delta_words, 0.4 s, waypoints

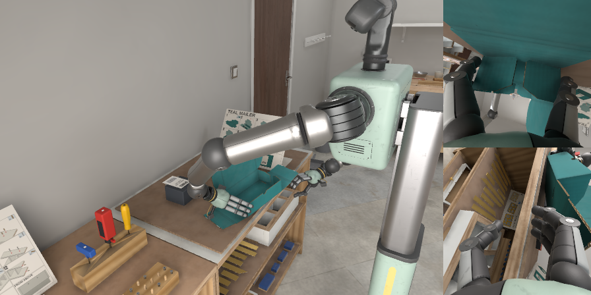R 337 839 1360, -87 38 -33, -36 -93 -12, 50, tips 0 -35 145, 23 33 147, 0 33 147, -23 33 147. L 38 790 1173, 67 61 43, -60 11 79, 126, tips 0 87 139, 23 -68 147, 0 -83 142, -23 -84 141. Base. Camera 1654, -1 40 92, 100 3 0

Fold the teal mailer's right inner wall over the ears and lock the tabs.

R down 2 away 1 tipaway 0 close 1t500500500i500499500m500500500r500500500 L left 2 down 2 near 1 tipaway 0t500501500i500500500m500500500r499507504 B500500500
